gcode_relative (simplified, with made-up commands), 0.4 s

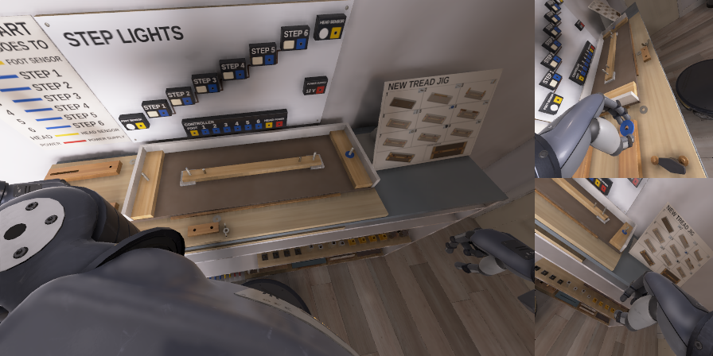R 397 -314 992, 0 0 -100, 84 55 0, 8, tips 15 30 125, 15 63 126, 6 43 74, -10 40 66, -21 39 59. L 84 580 979, 0 1 -100, -82 57 1, 24, tips 15 -26 124, 24 -66 126, 6 -66 125, -10 -41 58, -21 -41 53. Base. Head 26 56. Camera 114 31 1470, 50 25 -83, 44 -90 0

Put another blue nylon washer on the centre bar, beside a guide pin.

T1 G91 G1 X0.0 Y0.0 Z0.0 A0.0 B0.0 C0.0 S8.2
T2 G91 G1 X68.6 Y-67.9 Z6.7 A-0.2 B0.0 C0.0 S9.2
T2 M100 (thumb) 0.0 -1.0 -0.5
T2 M100 (middle) 0.0 1.2 -0.8
T2 M100 (ring) 0.1 -1.2 -1.1
T2 M100 (little) -0.3 -0.9 -0.9
